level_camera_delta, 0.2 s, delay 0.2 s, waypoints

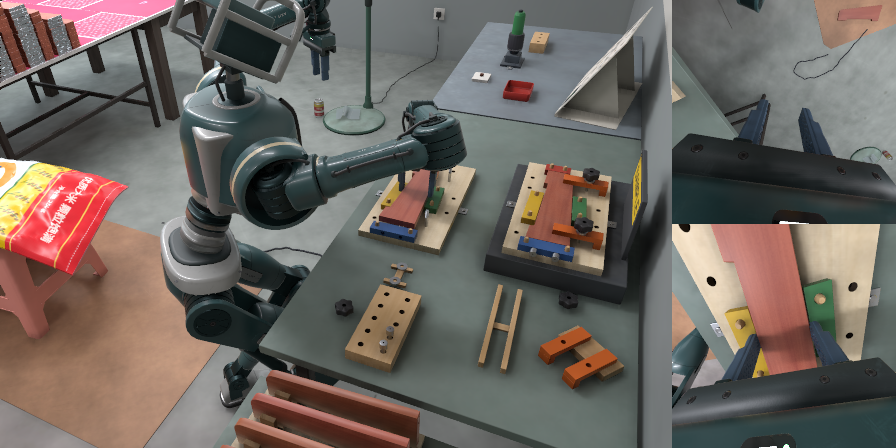R 180 776 1175, -1 100 -1, 92 0 -39, 65. L -65 614 1560, 0 100 0, -52 0 85, 41. Base. Camera 1605, -2 60 80, 100 3 0

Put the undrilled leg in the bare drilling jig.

R500501500500500500490 L500500499500500500500 B500500500
